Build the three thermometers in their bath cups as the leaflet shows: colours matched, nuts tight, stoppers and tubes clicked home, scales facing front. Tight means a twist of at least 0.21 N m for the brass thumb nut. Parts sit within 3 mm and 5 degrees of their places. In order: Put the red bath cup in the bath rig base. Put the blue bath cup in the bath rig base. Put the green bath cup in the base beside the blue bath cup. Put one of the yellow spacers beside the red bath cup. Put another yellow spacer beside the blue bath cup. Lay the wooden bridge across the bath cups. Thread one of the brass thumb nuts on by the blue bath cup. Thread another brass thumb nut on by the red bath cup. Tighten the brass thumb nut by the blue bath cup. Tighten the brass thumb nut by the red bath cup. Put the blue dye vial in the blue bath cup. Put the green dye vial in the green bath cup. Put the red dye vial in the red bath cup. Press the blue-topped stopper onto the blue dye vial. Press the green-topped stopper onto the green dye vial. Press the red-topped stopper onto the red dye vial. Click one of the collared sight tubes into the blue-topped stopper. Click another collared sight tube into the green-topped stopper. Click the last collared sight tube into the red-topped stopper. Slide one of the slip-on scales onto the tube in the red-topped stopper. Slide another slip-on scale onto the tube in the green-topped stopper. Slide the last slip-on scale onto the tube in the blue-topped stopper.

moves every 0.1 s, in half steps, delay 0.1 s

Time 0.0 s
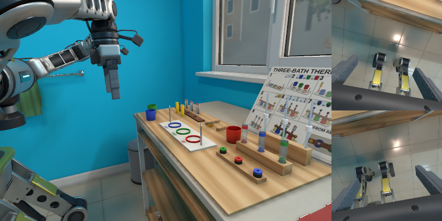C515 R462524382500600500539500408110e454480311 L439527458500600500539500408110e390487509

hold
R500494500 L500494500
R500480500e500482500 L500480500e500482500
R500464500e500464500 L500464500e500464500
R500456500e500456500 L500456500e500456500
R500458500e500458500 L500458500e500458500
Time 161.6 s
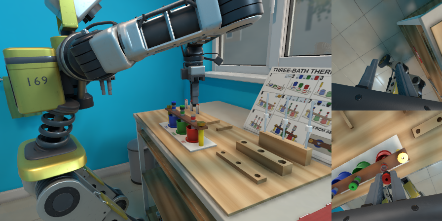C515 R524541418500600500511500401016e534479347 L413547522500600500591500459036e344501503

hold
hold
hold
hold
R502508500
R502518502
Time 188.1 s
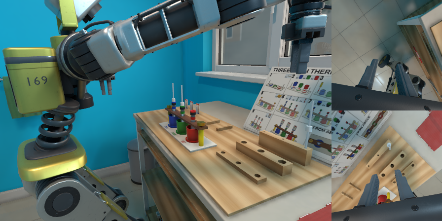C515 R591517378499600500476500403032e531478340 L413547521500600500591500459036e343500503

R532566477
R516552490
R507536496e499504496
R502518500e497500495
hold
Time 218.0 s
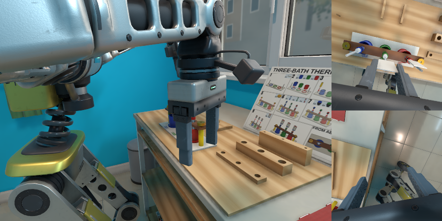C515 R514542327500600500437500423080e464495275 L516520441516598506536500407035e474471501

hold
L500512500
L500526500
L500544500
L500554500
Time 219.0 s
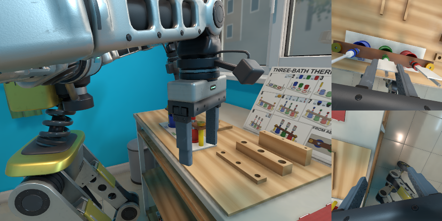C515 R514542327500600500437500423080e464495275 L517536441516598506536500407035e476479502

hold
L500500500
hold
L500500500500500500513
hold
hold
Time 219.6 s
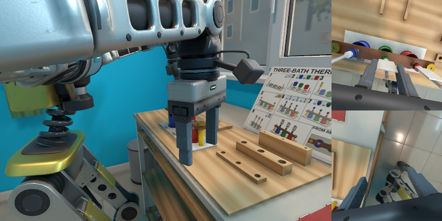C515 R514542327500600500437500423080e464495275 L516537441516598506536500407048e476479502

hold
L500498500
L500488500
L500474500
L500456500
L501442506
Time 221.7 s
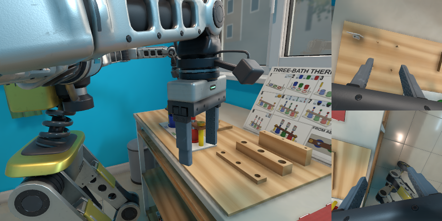C515 R514542327500600500437500423080e464496275 L527546519528595510535500406052e441491527

L515552609503498495500
L513550591503498495500
L511546569501500496500
L507536541
L505526522
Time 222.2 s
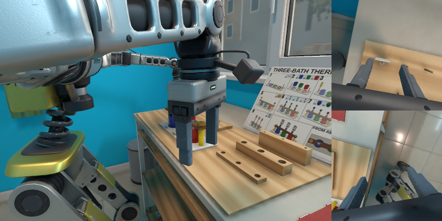C515 R514542327500600500437500423080e464496275 L529560544532594512536500407052e441497528

L504514507
hold
hold
hold
L500512500500498500500
L500526500
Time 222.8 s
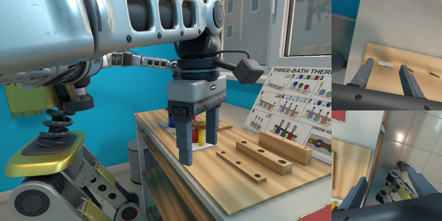C515 R514542327500600500437500423080e464496275 L530562546532594512536500407052e442498527

L500536498500498500500e508502498
L500536500
L500526500
L500516498
hold
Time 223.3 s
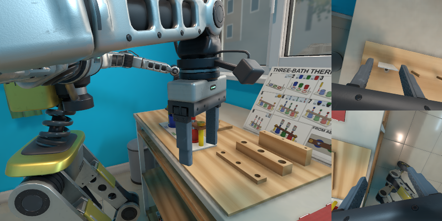C515 R514542327500600500437500423080e464495275 L530570546532594512537500407052e444500527

hold
L500500500500500500478
hold
hold
hold
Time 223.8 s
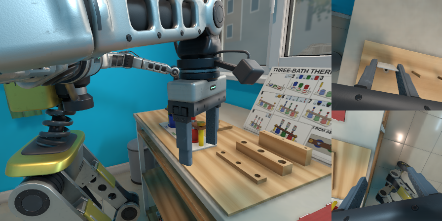C515 R514542327500600500437500423080e464495275 L530571546532594512537500407035e444500527

hold
L500500500500500500493
L500500500500500500504
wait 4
L500484500
L500466500
L500444500
L499426496
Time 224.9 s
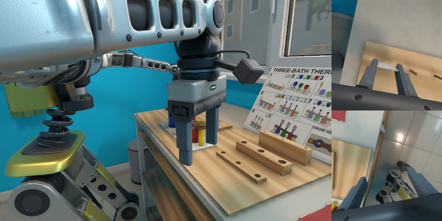C515 R514542327500600500437500423080e464495275 L530566546532594512537500407035e443499527

L491416469
L483418440
L478426419
L476436409
L475444403
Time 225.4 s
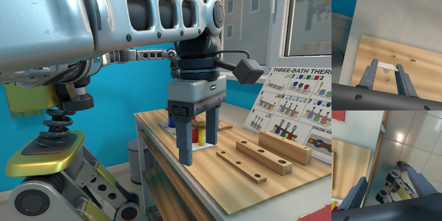C515 R514542327500600500437500423080e464495275 L526545532532594513537500407035e437493528

L476446399
L474448399
L474448399e509476496
L474450397e521470491
L474450397
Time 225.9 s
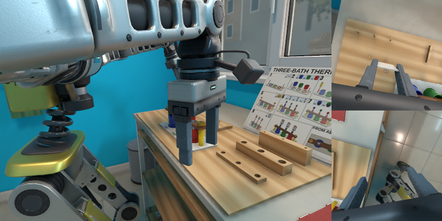C515 R514542327500600500437500423080e464495275 L519530505532594513537500407035e436489528

L474448399
L474450399
L474452397
L476454397500502500500
L479464410e544456468
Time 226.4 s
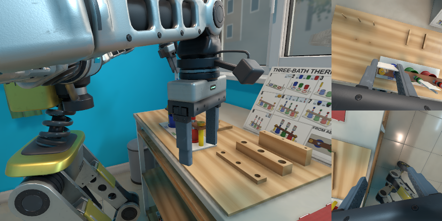C515 R514542327500600500437500423080e464495275 L512516477532594513537500407035e446480524

L481478428
L486494452
L494506471
L497506486
L499502496
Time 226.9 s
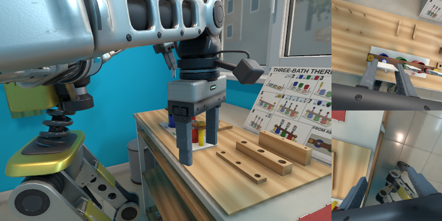C515 R514542327500600500437500423080e464495275 L509513462532594513536500407035e455473517

L500500500
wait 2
L500506500
L500514500
L500526500
L500532498498500502500
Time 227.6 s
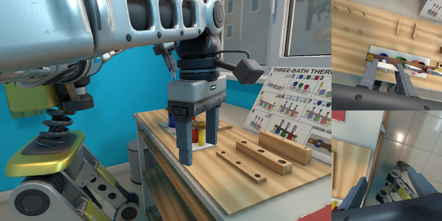C515 R514542327500600500437500423080e464495275 L509515462532594513536500407035e456473517

L500526498
L500516500
L500508500
hold
hold
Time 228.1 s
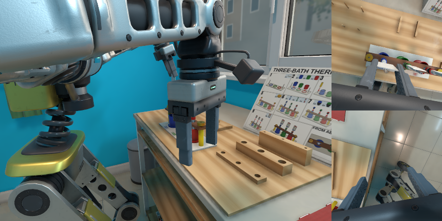C515 R514542327500600500437500423080e464495275 L508520462531594512536500407035e456476518

L500512500
L500526500
L500542500
L500554500
L500556500
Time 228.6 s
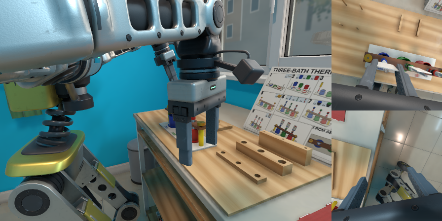C515 R514542327500600500437500423080e464495275 L509527462531594512536500407035e457478518

L500548500e502512502
L500532500e500506502
L500516500
hold
hold
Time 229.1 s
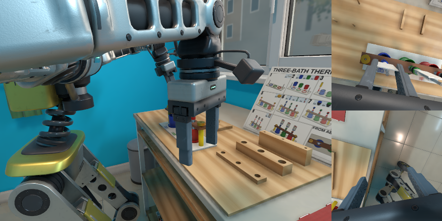C515 R514542327500600500437500423080e464495275 L509536462531594512536500407035e458482519

hold
L500500500500500500513
hold
hold
hold
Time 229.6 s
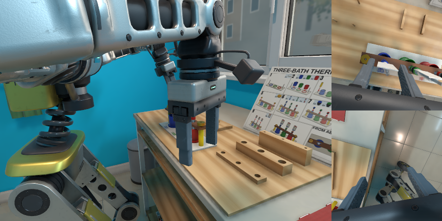C515 R514542327500600500437500423080e464495275 L509536462531594512536500407048e457482519

L500494500
L500482500
L500464500
L500446500
L489434494501506506500
L466428483501518516500
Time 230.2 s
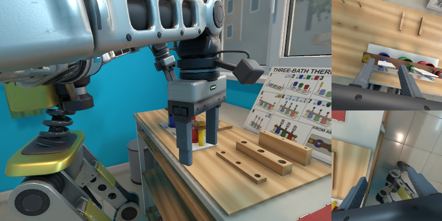C515 R514542327500600500437500423080e464495275 L509529462531594512536500407048e457479519

L440432470500534527540
L418442460496550538540
L414454459494552538540e502476489
L425462463495542532513
L441472472494528522500
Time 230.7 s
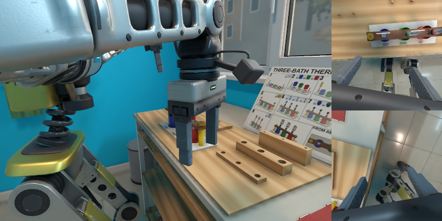C515 R514542327500600500437500423080e464495275 L492512454509600503503503400096e457472516

L461482482
L480492492
L491498496
L498500498
hold
